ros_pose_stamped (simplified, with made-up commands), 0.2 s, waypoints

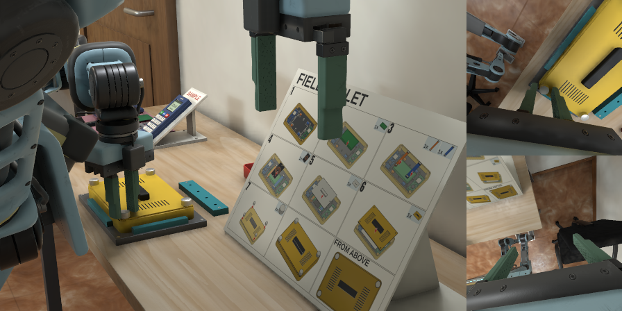R 365 -404 1102, -1 -1 -100, 0 -100 1, 110. L 351 157 814, 0 1 -100, 91 41 0, 28. Base. Camera 21 -1011 1283, 40 87 -31, 90 -43 -3
right_pose: {position: {x: 0.3645, y: -0.4038, z: 1.1018}, orientation: {x: 1.000, y: -0.001, z: -0.004, w: 0.003}}
right_gripper: {position: 0.1100}
left_pose: {position: {x: 0.3511, y: 0.1572, z: 0.8139}, orientation: {x: -0.542, y: -0.841, z: -0.001, w: 0.004}}
left_gripper: {position: 0.0283}
base: {forward: 0.0000, left: 0.0000, turn_left: 0.000}

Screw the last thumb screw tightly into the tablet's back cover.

right_pose: {position: {x: 0.3645, y: -0.4039, z: 1.1016}, orientation: {x: 1.000, y: -0.001, z: -0.004, w: 0.003}}
left_pose: {position: {x: 0.3517, y: 0.1580, z: 0.8419}, orientation: {x: -0.542, y: -0.840, z: -0.001, w: 0.003}}
